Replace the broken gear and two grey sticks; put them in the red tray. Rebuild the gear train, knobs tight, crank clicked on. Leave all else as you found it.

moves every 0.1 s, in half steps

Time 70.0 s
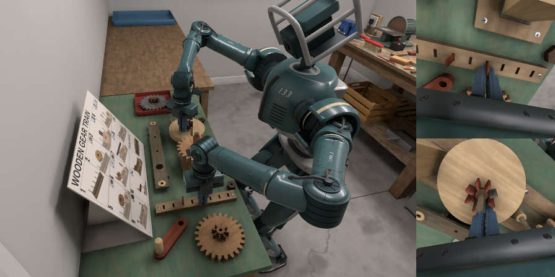C539 R481660454500600500588500452004e494587526 L504667375500600501596500527004e562604329

hold
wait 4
R499500502
hold
hold
hold
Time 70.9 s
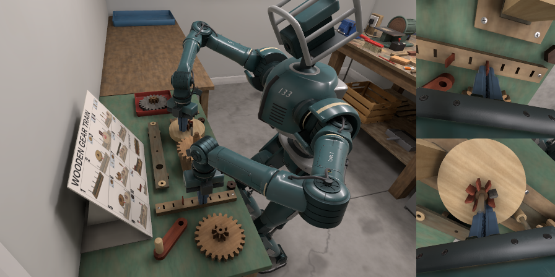C539 R481660455500600500588500452003e494587527 L504667375500600501596500527003e562604329

R500474500e506482500 L499472502500502500500
R500444500 L497442508
R500418500 L492418527500508500500
R502410501 L487410546500512500500e469454527
R499408502 L483404564500518500500
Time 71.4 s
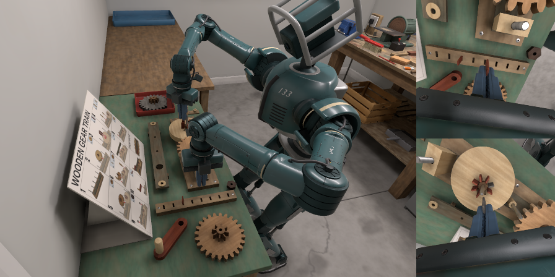C539 R481643455500600500588500452003e497580528 L502650381500600501598500520003e560597331

R497414508500498500500 L481402576500520500500
R491440524500492500500 L478410585500522500500
R481472546500486500500 L475418591500524500500
R471508575500480500500e514518560 L474434601500528500500
R463534597500474500500e517532576 L473450609500530500500
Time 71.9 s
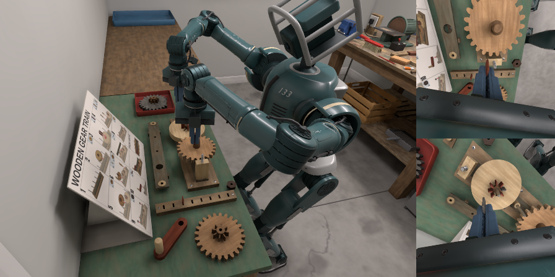C539 R477634466500600500593500463003e501578536 L496628405500600500600500497003e545585346

R459546608500472500500e520542580 L474474608500530500500
R458550610501472498500e523548577 L473496603502528501500
R459554606503470499500e526548569 L473520605502528501500
R457558606502470501500e527546561 L471536611502530501500
R461560603500472500500e529544555 L472546613500532500500
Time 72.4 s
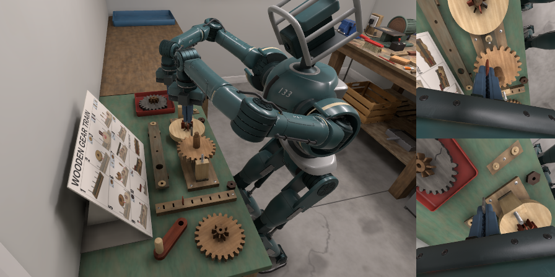C539 R466647492500600500599500486003e507590555 L489630430501600500596500474003e530584368

R463558597500474500500e529540549 L472548611499532502500
R470546576502478501500e522530533 L474550601501528503500
R478532554502484501500e514518520 L478550585502522501500
R488516528 L487550555502516501500
R497504509 L492544527
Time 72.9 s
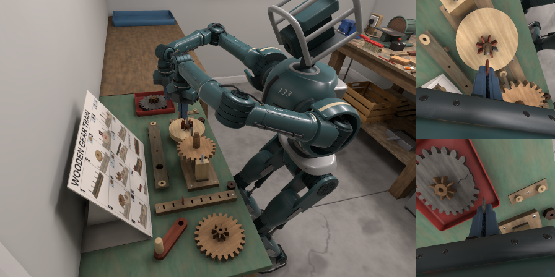C539 R459657510500600500600500502003e512597563 L482644455500600500587500451003e521591390

R502500501500500500500 L497528508
hold
hold
hold
R499516496500498500500 L498516499500504500500
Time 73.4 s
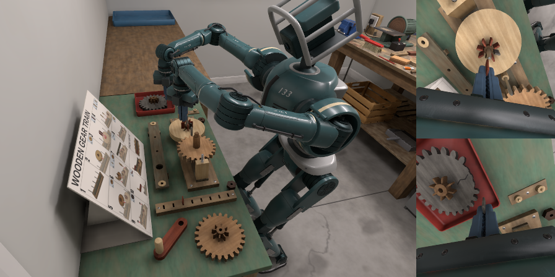C539 R459657510500600500600500502003e512597563 L482646455500600501587500451003e521593391

R501532492 L498534499500506500500
R500544494 L498544499
R499542497 L498540499500502500500
R500534500497500501500 L500524500
R500524500497500501510
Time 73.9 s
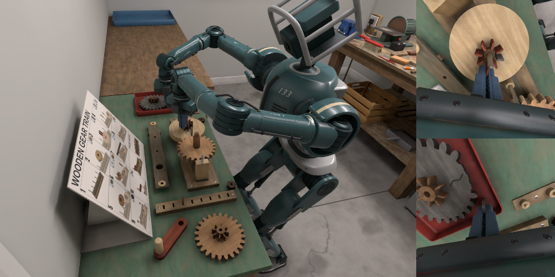C539 R459667509500600499600500503003e511600563 L482655455500600501586500449003e520597390

R500512500500500500507
L500500500
hold
hold
hold
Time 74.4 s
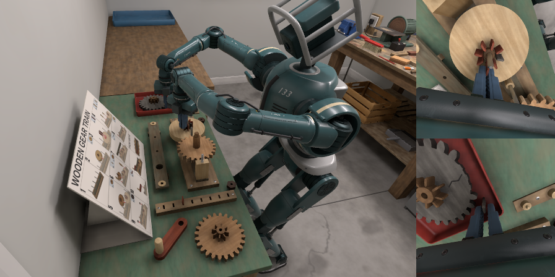C539 R459668509500600500600500503010e511601563 L482655455500600501586500449003e520597390

hold
R500474500500498500500
R499450502500494500500 L500502500
R499438504500474500500 L500508500
R497442508500452500500 L500514500
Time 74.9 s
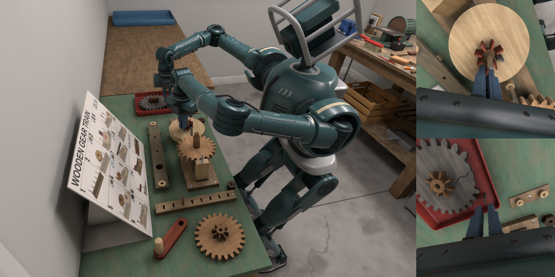C539 R459658509500600500599500516010e512599563 L482656455500600501586500449003e519598390

R493448512500430500500e508484503 L499520502
R492460516500416500500e506486502 L500520500
R492470516501412498500 L500514500
R493476514501416498500
R496482511500432500500
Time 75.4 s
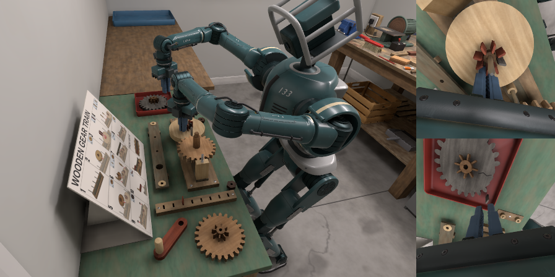C539 R457649513500600500563500578010e513597564 L482659455500600501586500449003e519599390

R497488508500452500500
R499494504500476500500
R497498501500492500500
hold
hold
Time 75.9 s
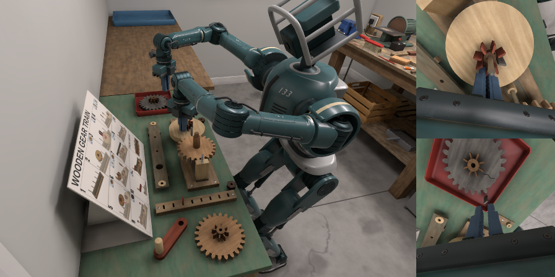C539 R457648514500600500550500587010e513597564 L482659455500600501586500449003e519599390

L500502500500498500510
L500502500500498500507
hold
hold
L500494500
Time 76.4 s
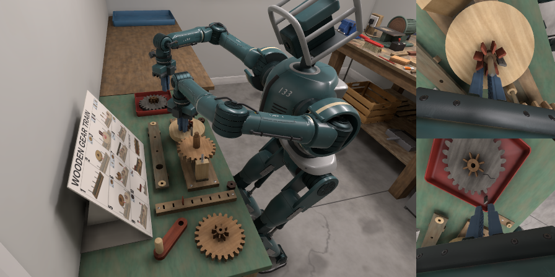C539 R457648514500600500550500587010e513597564 L482660455500600501586500450010e519599390

L500472500
R503498497 L501446498
R514492479 L501430485500496500500
R526484456 L502428465500492500500
R540474430e488478481 L504444431500482500500
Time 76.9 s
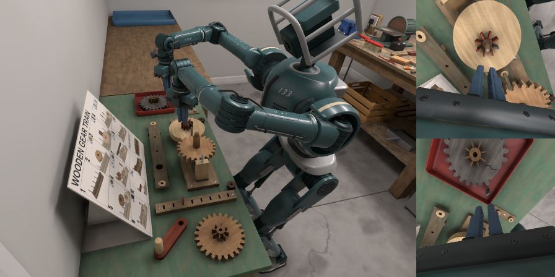C539 R459646510500600500550500587010e512596563 L482646452500600501588500452010e521593387

R551466412e483468470 L506462400500474500500e526470416
R556466403e478466462 L509474382500468500500
R557470402e475468457 L509478376498466499500
R558480400500500500500e472468449 L509488376499466497500
R560492400e469472444 L508502373500466500500
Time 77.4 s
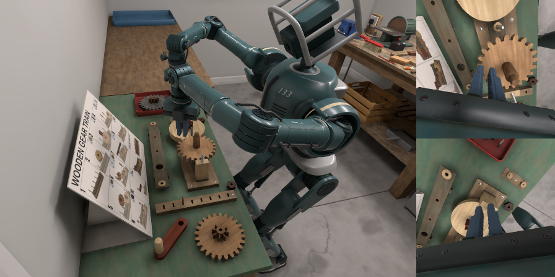C539 R476639482500600501550500587010e507588553 L485639419500600501598500481010e531588363

R560506400e467476437 L508520373500468500500
R557516402e468480431 L509532376498468499500
R553524406e470484430 L509542380498468499500
R546528419e473490433 L509544382500468500500
R532534446 L511546383500468500500
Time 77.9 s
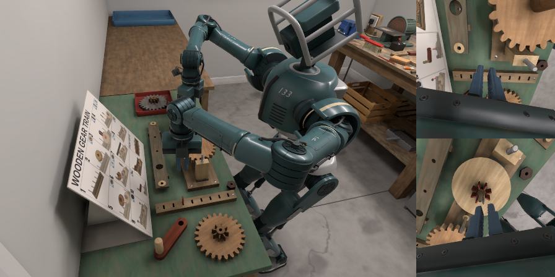C539 R490644459500600501550499586010e499582535 L488648387499600501599501510010e545593342

R517536472 L509544388498470499500
R505526491 L507536411498476499500
L505522438500484500500
L503512467500492500500
hold
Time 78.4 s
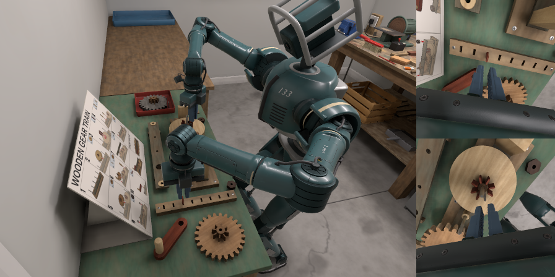C539 R491648457500600500550500587010e497584532 L489655370499600501597500526010e555598333

hold
hold
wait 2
L499498502
hold
hold
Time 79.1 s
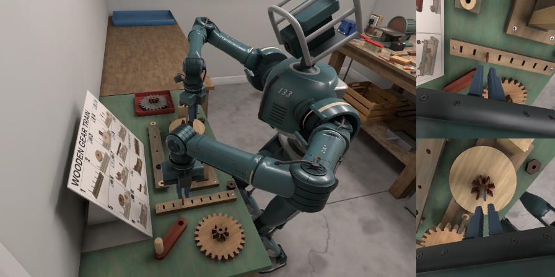C539 R491648457500600500550500587010e497584532 L489655370499600501597500526010e555598334

hold
R500518500 L500516500
R500534500 L499534502
R502546501 L500548500
R502546501 L502548501
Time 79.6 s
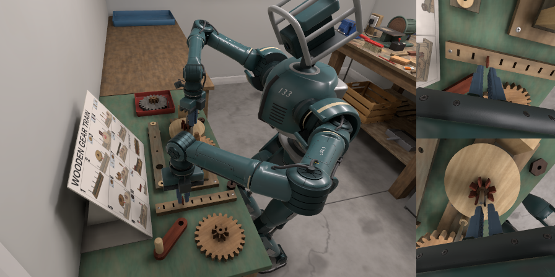C539 R492655457500600500550499586010e496587531 L489662370500600501597500526010e554601333

R502540501497500501500 L502538501
R500528500 L500526500
R500514500 L500514500
hold
R500500500
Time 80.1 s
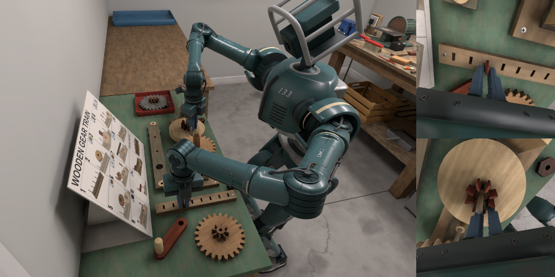C539 R492660457500600499550501586010e495590532 L489667370500600501597500526010e554603333

R500500500500500500490 L499500502500500500490
hold
L500500500
hold
hold
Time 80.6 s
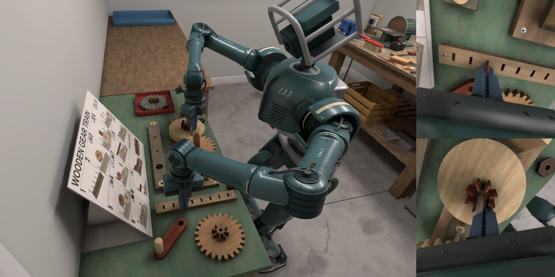C539 R492660457500600499550501586003e495590531 L489667371500600501597500526003e554603333

hold
hold
hold
hold
R500474500
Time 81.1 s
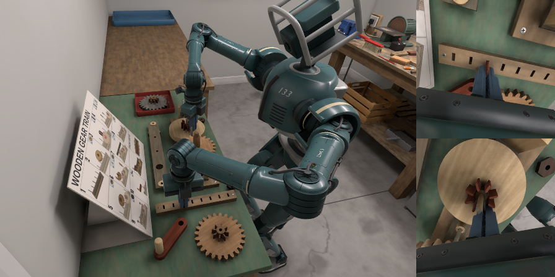C539 R492660457500600499550501586003e495590531 L489667371500600501597500526003e554603333

R500448500e512472502
R500426500e516462504 Le499492502
R500418500 L500494500
R498414499 L499472504500498500500
R497418501501502498500 L501446509
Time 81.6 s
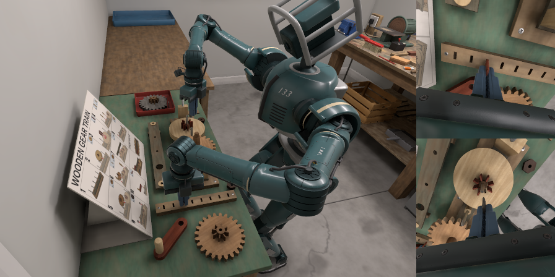C539 R491640457500600499550501586003e498582533 L489663371500600501596500527003e554602334

R491440507 L500428534500492500500
R479470516500506500500 L501424562500484500500
R462506529500510500500 L501428590500478500500
R443532541500514500500e502520529 L502432605500474500500
R427544554502518501500e503526533 L504434612500472500500e457452555
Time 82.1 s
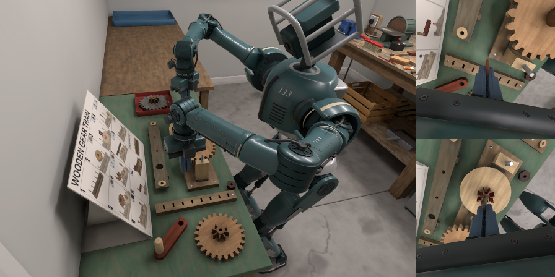C539 R484637463501600499556500583003e500582537 L490646388499600500591501541003e548593340

R415542563502520501500e503528533 L504436612501472498500e459450562
R410538565500522500500 L504436612503472499500e461452567
R408534567500522500500 L505442610502472501500
R407532568501522503500 L504460595500476500500
R409532569501522503500 L504480584500480500500
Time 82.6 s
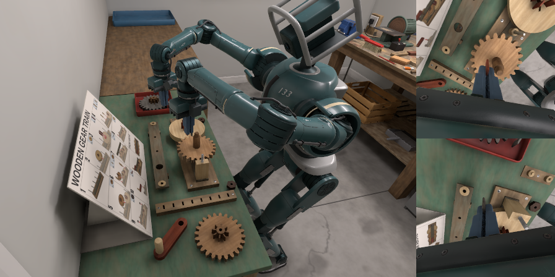C539 R458647481500600500573500569003e500589544 L491631418500600500577500563003e537581358

R408534567500524500500 L504504584502478501500
R408534565500524500500 L503520597502476501500
R411532563502522501500 L505530610500472500500
R416530561501520503500 L506534619500470500500
R434524548499516502500e487512478 L506538613502472501500e472500594
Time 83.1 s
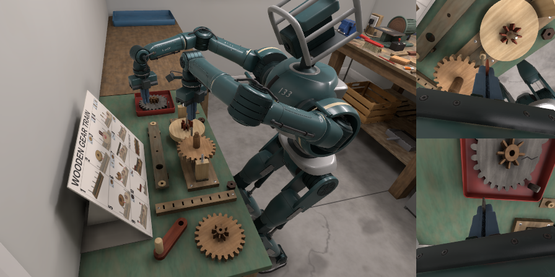C539 R435656498501600500585500553003e497596541 L492637445500600500560501580003e528580378

R454516532499510502500 L505540598502476501500
R476506515 L502542565502484501500
R490502503502502501500 L501544532502492501500
L500528511
hold
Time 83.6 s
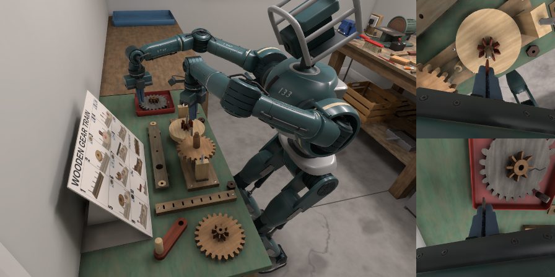C539 R430657501500600501587500550003e495597538 L492646457499600500551500586003e524582390

L500500500
hold
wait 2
L501500498
hold
hold
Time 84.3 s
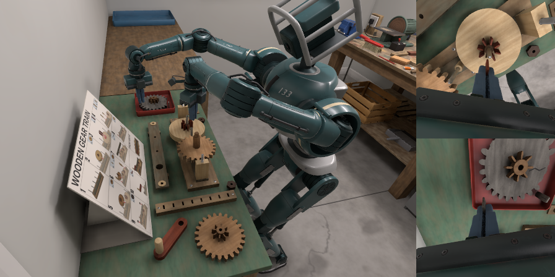C539 R430657501500600500587500550003e495597538 L492646457499600500552500586003e524583390

hold
R498518499498500499500 L500518500498500499500
R496534499 L498536499
R498546499 L497544501
R498544499 L499540502
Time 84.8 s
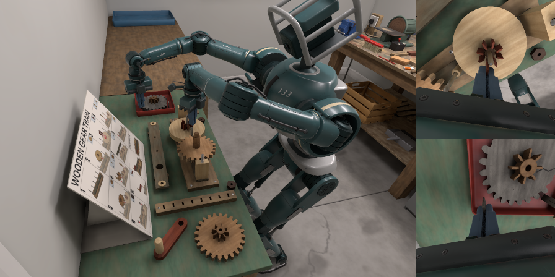C539 R430664501501600500587500550003e494600538 L491653457500600500552501586003e523585391

R500536500499500502500 L502526501
R500524500499500502510
R500512500500500500507
R500504500
hold
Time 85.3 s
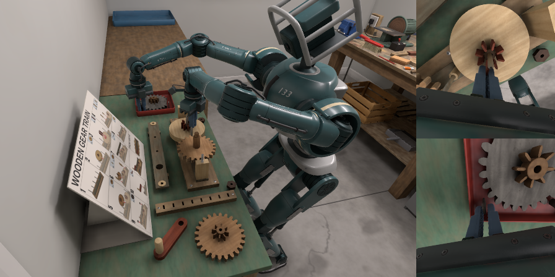C539 R429669500500600500587500550010e494602538 L492655457500600500552500586003e523587391

hold
hold
L500500500500502500500
hold
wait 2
L500502500
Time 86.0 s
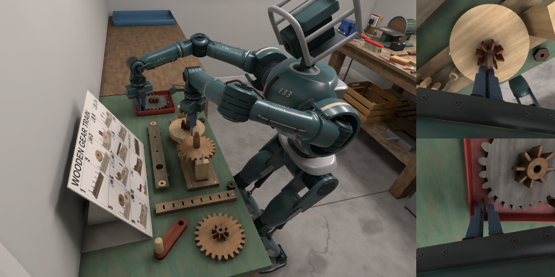C539 R430669501500600500587500550010e494602538 L492655457500600500552501585003e523587391

L500508500
L500514500
L500518500
L500520500
L500516500
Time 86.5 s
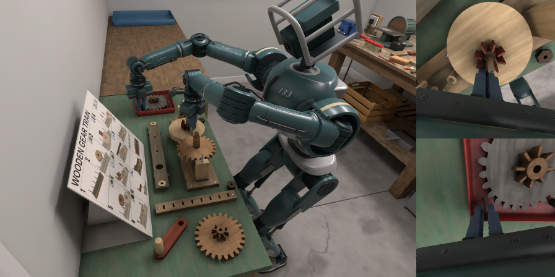C539 R430669501500600500587500550010e494602538 L492658457500600500552500585003e522588391

hold
hold
L500502500500502500510
L500502500500502500507
L500498500
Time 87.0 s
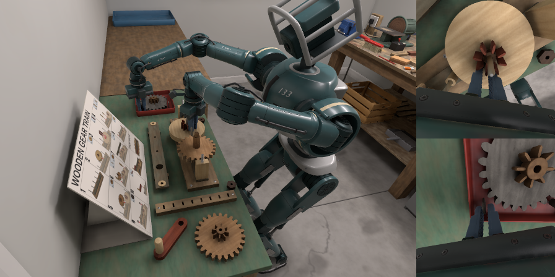C539 R430669501500600500587500550010e494602538 L492660457500600500553501585010e522589391

L500476500
R500498500 L500448500500498500540
R500478500 L500426494500500500540
R501454498500500500536 L502416484500502500540
R507434492 L508422454500508500540
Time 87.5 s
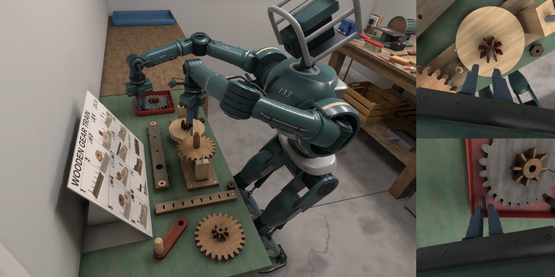C539 R429664500500600500587500550014e494601538 L492646456499600500553501585030e524583389

R516430480 L517432423500514500534
R533440457 L522444397500518500500
R552456434 L523452389500518500500
R565470419e506470496 L521466395500518500500
R571474411e504470489 L519482407498516499500
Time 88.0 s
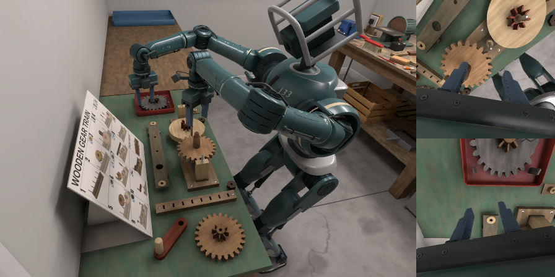C539 R440651488500600500587500550046e496593538 L498632431499600500565500576064e534577366

R571476409e501470479 L519494411498516499500
R572476407500498500500e498474471 L520502409498516499500
R574474408 L522516397500516500500
R574474408 L524530387501518498500e562530416
R573474410 L524540381499520497500
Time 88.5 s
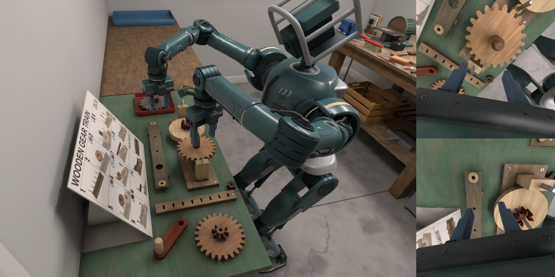C539 R458645466500600500586500551046e496586530 L503633409499600501575501566064e548582345

R571474409 L526542382498520499500
R573474410 L527544380498520499500
R572474407e501470432 L527544380498520499500
R574476408e505470427 L526544382498520499500
R571476409e508474424 L528542382498520499500
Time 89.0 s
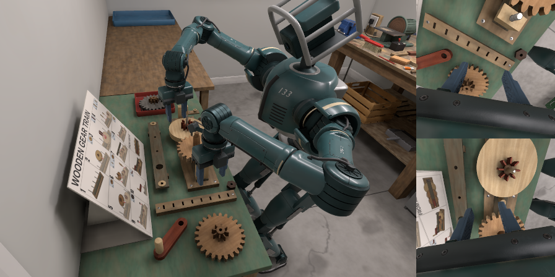C539 R479637440500600500586500551046e496579514 L511645375499600501587500550064e569595328

R571474411 L528542382498520499500
R567476414 L526540386498520499500
R555480431 L521534406498516499500
R541486451 L514524431500512500500e541514492
R522492474 L507514464
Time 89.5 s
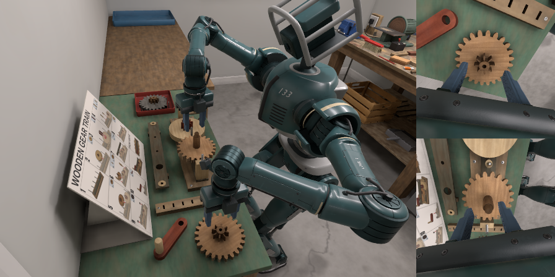C539 R494632422500600500586500551046e499574496 L517654351499600501593500536064e587604322

R509498488 L502504488
hold
hold
L500500500
hold
R499508502 L500506500500494500500
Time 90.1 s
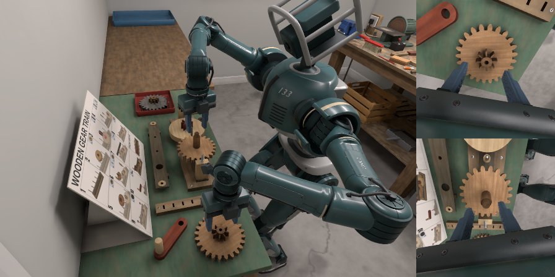C539 R496631419500600500586500551046e499574495 L517655348499600501594500535064e588604322

R499530502500498500500 L499516504500476500500
R499550502 L501532504500464500500
R500562500 L501546504498468499500
R500560500 L499550502498478499500
R500550500 L499546502500488500500
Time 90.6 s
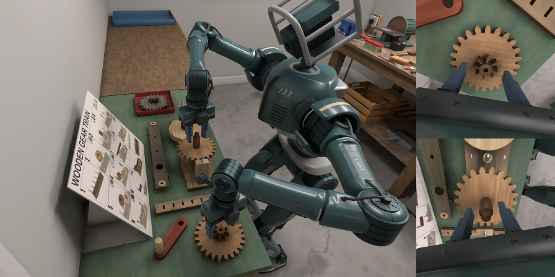C539 R496644419500600500586500551046e497579495 L517664348500600500583500556064e587606321

R500534500500500500467 L500532500502496501473
R500516500 L500516500
hold
hold
hold
